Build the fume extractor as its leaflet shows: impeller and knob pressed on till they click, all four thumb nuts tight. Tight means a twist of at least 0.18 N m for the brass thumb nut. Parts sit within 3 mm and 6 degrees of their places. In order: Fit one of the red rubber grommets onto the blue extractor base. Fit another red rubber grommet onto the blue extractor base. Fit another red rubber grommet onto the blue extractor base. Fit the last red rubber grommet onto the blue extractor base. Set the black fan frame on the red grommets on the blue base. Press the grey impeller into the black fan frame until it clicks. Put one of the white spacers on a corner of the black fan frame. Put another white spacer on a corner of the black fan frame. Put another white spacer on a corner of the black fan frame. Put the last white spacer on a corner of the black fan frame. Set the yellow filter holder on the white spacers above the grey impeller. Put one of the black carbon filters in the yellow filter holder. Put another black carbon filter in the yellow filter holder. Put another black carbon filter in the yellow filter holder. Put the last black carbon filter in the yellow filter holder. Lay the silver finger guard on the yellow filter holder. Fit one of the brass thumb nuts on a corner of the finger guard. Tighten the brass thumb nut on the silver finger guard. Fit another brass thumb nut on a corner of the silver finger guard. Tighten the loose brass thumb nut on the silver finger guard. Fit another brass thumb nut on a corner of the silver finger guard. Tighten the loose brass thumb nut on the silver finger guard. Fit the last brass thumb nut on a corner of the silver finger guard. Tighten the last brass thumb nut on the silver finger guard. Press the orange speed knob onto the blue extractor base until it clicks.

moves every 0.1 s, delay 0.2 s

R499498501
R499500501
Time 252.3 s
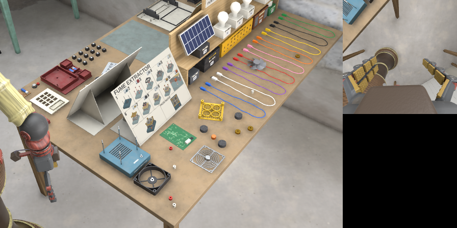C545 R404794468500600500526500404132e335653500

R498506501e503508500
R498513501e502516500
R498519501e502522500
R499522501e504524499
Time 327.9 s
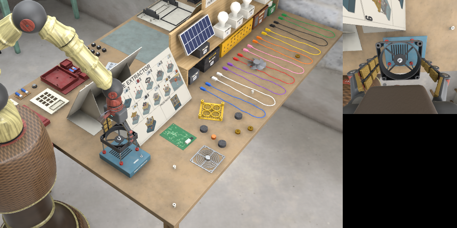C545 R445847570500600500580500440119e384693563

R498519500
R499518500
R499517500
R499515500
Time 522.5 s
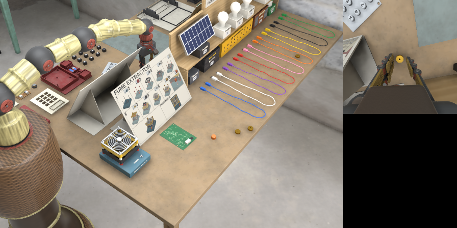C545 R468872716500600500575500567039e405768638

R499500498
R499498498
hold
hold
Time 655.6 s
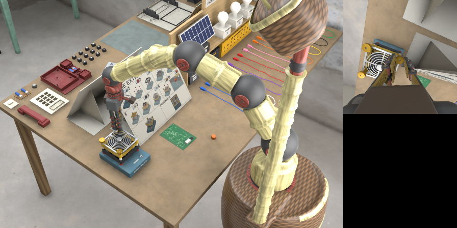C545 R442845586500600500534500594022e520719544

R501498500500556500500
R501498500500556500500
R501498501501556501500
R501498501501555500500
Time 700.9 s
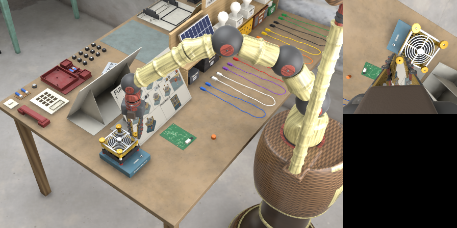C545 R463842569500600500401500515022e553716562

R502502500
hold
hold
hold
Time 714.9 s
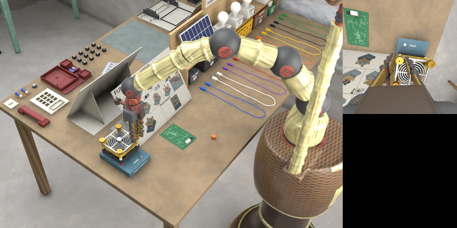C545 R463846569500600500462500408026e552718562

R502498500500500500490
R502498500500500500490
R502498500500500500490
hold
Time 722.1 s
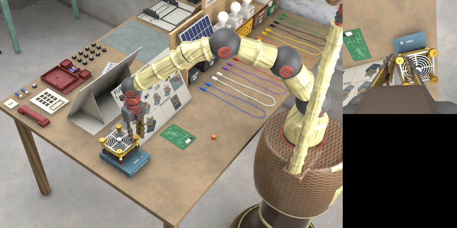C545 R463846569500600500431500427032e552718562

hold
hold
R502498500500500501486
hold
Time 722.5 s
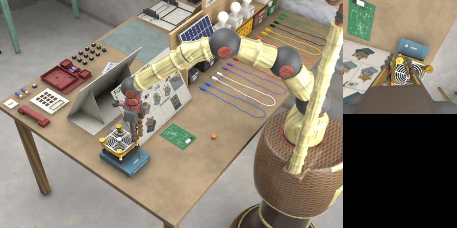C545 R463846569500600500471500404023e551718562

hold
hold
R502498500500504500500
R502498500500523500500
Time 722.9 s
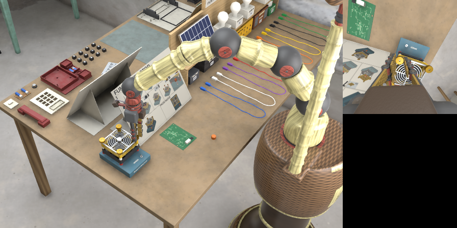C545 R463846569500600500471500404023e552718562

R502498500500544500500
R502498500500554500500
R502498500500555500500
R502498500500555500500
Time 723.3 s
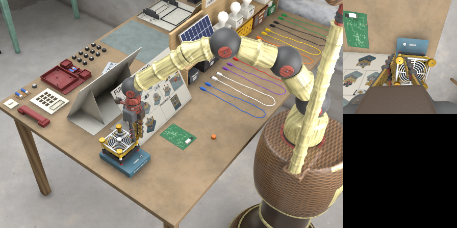C545 R463846569500600500441500419022e552718562

R502498500500556500500
R502498500500556500500
R502498500500556500500
R502498500500556501500
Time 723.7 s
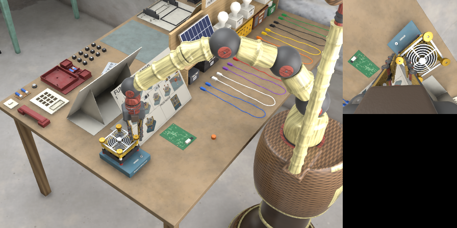C545 R463846569500600500401500490022e552718562

R502497499500556501500
R502497499500555500500
R502497499500555500500
R502497499500556501500
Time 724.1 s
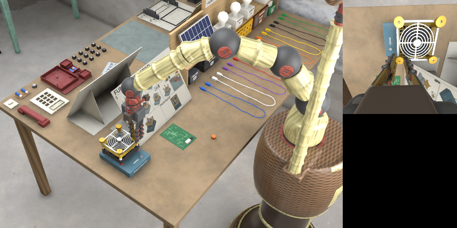C545 R463846569500600500426500567022e552718562

R502497499500556501500
R502497499500556500500
R502497499500556500500
R502497499500555500500
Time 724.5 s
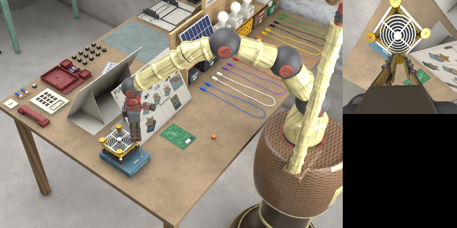C545 R463846570500600500500500600022e552718562

R501497499500555500500
R501497499500556501500
R501497499500556501500
R501497499500555500500
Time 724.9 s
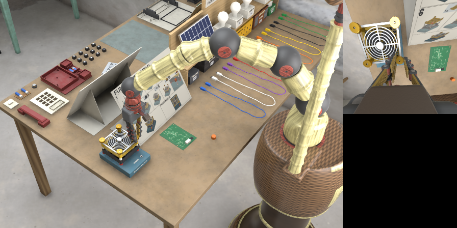C545 R463846570500600500567500574022e552718562

R501497499500556500500
R501497499500556501500
R501497499500555501500
R501497499500555501500
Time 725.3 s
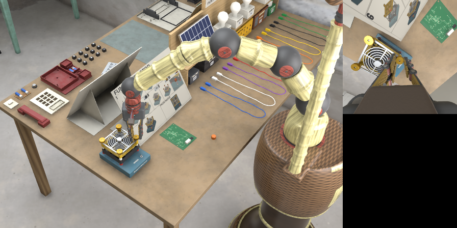C545 R463846569500600500599500489022e552718562

R501497500500556501510
R501497500500556501506
R501497500500552501510
R501497500500533501500
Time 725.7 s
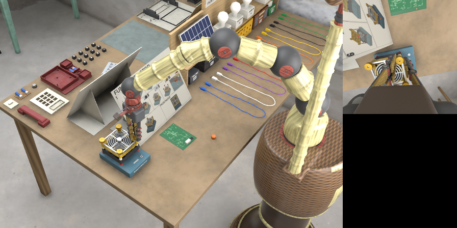C545 R463846569501600500559500419022e552718562

hold
hold
hold
hold
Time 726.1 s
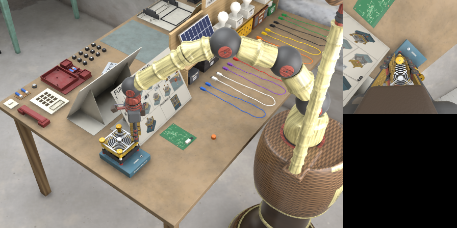C545 R463846569500600500512500401029e552718562

R502498500500500500500
hold
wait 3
R501498500500477500500
R501498500500454500500
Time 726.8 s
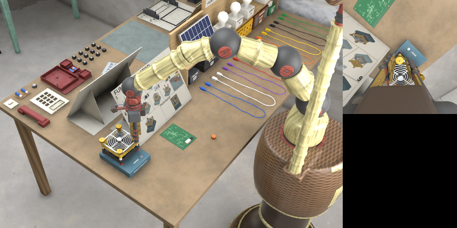C545 R463846569500600500513500401033e552718562

R502498500500445500500
R502498500500444500500
R502498500500444500500
R501498500500444500500
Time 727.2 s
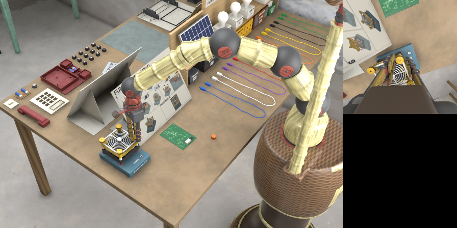C545 R463846569500600500554500416032e552718562

R501498500500445500500
R501498501500445500500
R502498501500444500500
R502498500500444500500
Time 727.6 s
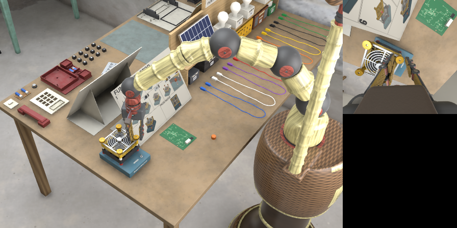C545 R463846569500600500600500494032e552718562

R502497500500445500500
R502498500500445500500
R501498500500444500500
R501498500500444500500
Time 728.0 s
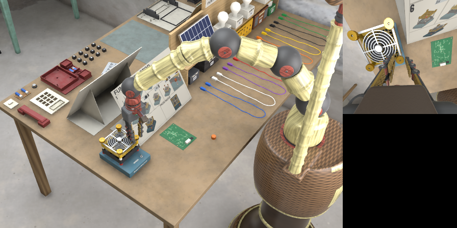C545 R463846569500600500571500570032e552718562

R501498500500445500500
R502498501500445500500
R502498501500444500500
R502498500500444500500
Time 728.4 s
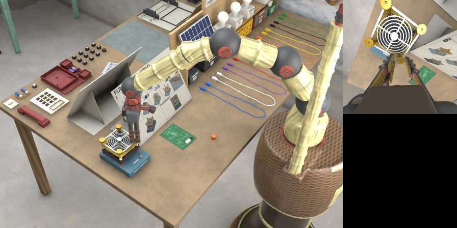C545 R463846569500600500496500600032e552718562

R502498500500445500500
R501498500500445500500
R501498500500444500500
R502498500500444500500
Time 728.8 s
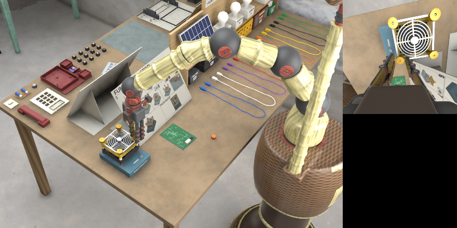C545 R463846569500600500423500564032e552718562

R502498500500445500500
R501498500500445500500
R501498500500444500500
R501498500500444501500
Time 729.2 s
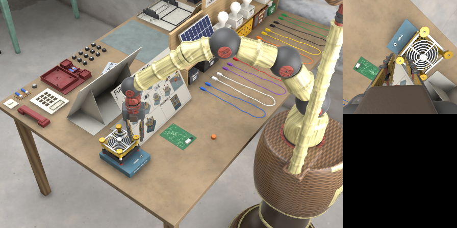C545 R463846569500600500400500495032e552718562

R502497500500445501500
R502497500500449500500
R502498500500468500500
R502499500500488500500
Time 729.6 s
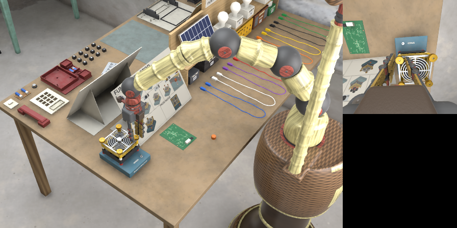C545 R463846569500600500436500423032e552718562

hold
R502498500500500500477
hold
hold
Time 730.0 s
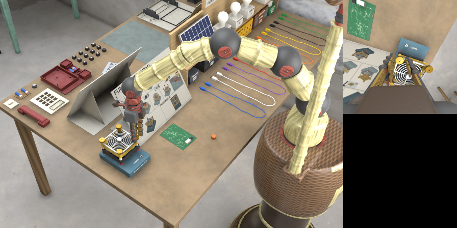C545 R463846569500600500471500404032e552718562

hold
hold
hold
R501498500
hold
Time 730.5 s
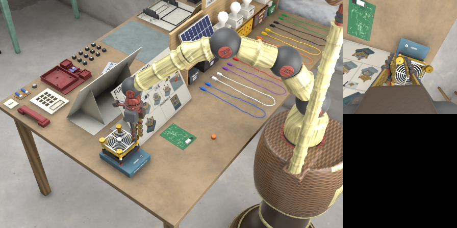C545 R463846569500600500471500404023e552718562

R501498500500504500500
R501498500500523500500
R501498500500543500500
R501498500500552500500
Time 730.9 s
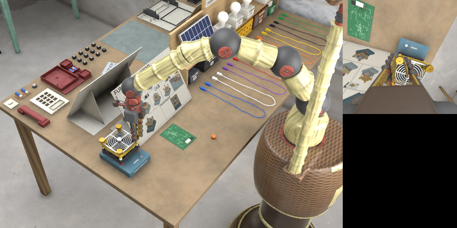C545 R463846569500600500465500406022e552718562

R501498500500554500500
R501498500500554501500
R502498500500554501500
R502498500500554500500
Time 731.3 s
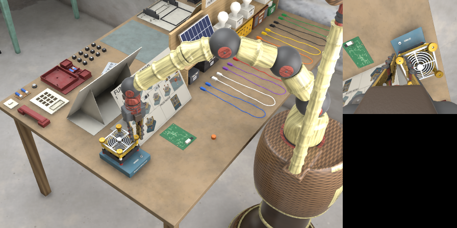C545 R463846569500600500409500458022e551718562

R502498500500554500500
R502498500500554500500
R502498500500554500500
R502498500500554501500
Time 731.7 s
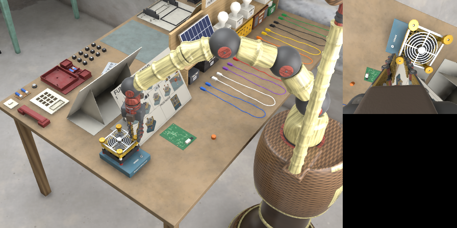C545 R463846569500600500407500537022e551718562

R502498500500554501500
R502498500500554500500
R502498499500554500500
R502498499500554500500
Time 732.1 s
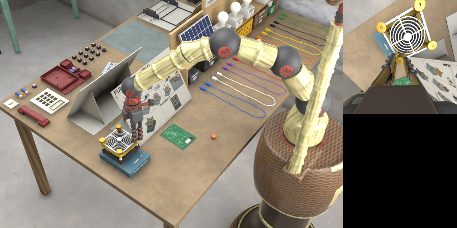C545 R463846569500600500463500593022e552718562

R502498499500554500500
R502498499500554500500
R502498499500554500500
R502498499500554500500
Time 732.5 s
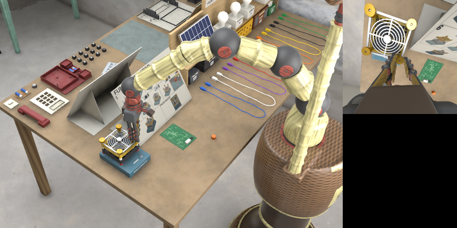C545 R463846570500600500542500591022e552718562

R502498499500554500500
R502497499500554500500
R502497499500554500500
R501497499500554500500
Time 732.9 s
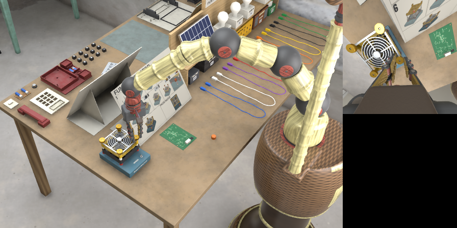C545 R463846570500600500595500532022e552718562

R501497499500554500500
R501497499500554500500
R501498499500555501500
R501498500500555501500
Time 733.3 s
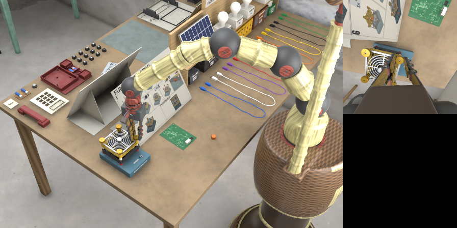C545 R463846569501600500593500463023e552718562

R502498500500551501500
R503498500500532500500
R503498500500513500500
hold
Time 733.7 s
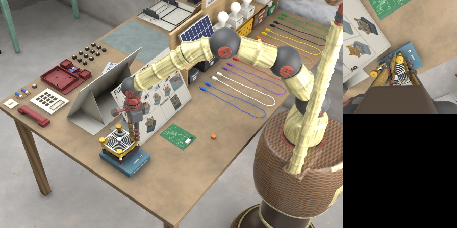C545 R463846569500600500534500406023e552718562

hold
R503498500500501499513
hold
hold
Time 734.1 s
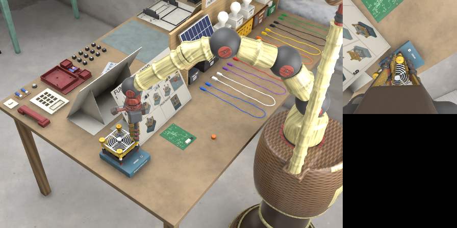C545 R463846569500600500530500405023e552718562

hold
hold
hold
hold
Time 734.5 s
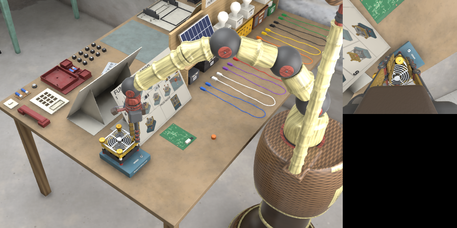C545 R463846569500600500529500404036e552718562

hold
hold
R501488500
R503479500
R509474502500497501500
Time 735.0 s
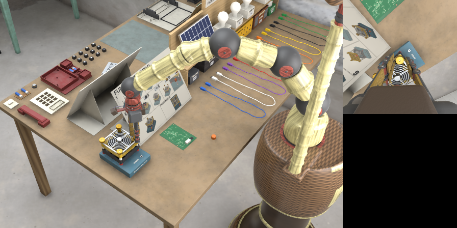C545 R463846569501600500529500404036e551718562

R518477505500494500500
R530486509500490500500
R542498512500485500500
R548505515500482500500
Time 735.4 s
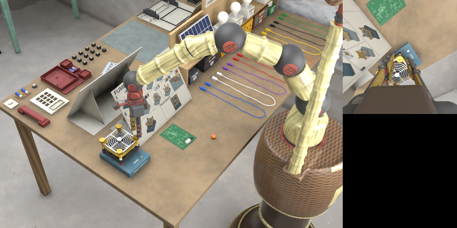C545 R465838570500600500532500405036e557712562

R550507516500482499500
R550509515500482499500
R550509514500481499500
R550508514500481499500
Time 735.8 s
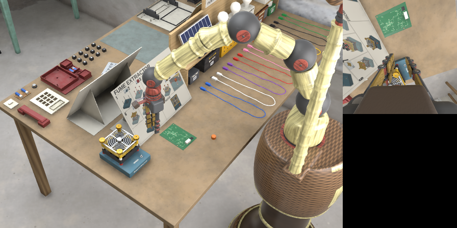C545 R486839576499600500555501417036e568703565

R551508515500482499500
R551509515500482499500
R550509515500482499500
R550509515500482500500
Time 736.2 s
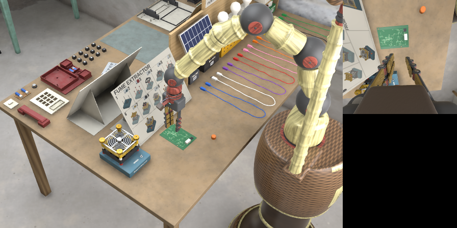C545 R507843583500600500576500435036e578697568

R550509515501482500500
R551509515501482499500
R550508514500482499500
R546508514500483499500
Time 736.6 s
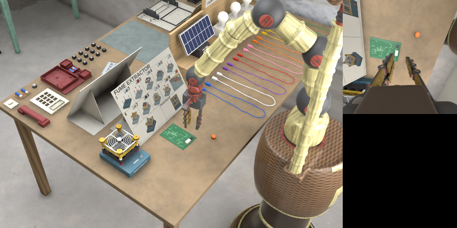C545 R526847589499600499590501456036e588693571

R541509512501484499500
R528512508501489499500
R515514504
R505509502500499500500
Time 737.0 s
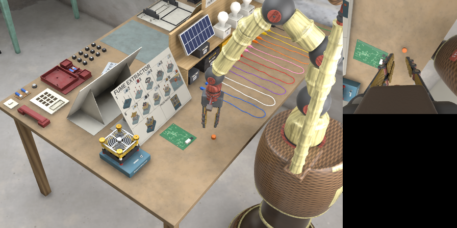C545 R548852596499600500599501483036e595692575

hold
R502498500
hold
hold
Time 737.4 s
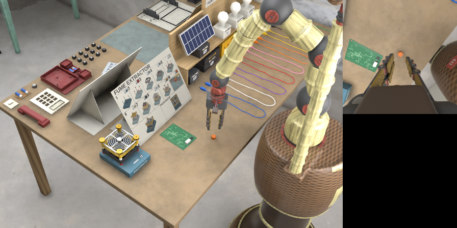C545 R551857597500600500599500488036e594694577

hold
hold
R501499500
R501499500
